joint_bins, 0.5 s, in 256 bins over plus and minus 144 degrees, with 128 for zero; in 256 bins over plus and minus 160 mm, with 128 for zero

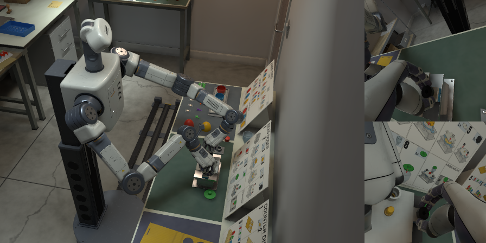R joints 35 13 -47 99 -1 -100 66, 566 -77 101, 0 0 -100, 92 -39 0, 20, tips 14 28 124, 24 63 125, 6 64 125, -10 43 56, -22 42 51. L joints 67 10 -69 45 96 -100 -111, 567 60 102, 0 0 -100, 82 57 0, 20, tips 16 -29 124, 24 -64 126, 6 -64 125, -10 -43 56, -22 -42 51. Torso joints 759. Base. Camera 667 -1271 1405, -14 75 -64, 98 19 2

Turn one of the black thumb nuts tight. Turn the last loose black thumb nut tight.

130 139 127 131 151 149 99 74 126 115 131 129 135 129 128 135 129 128 128 128 128 128 128 121 140 132 149 126 149 165 74 128 141 131 129 121 129 128 120 129 128 128 128 128 128 128 128 128 128 128
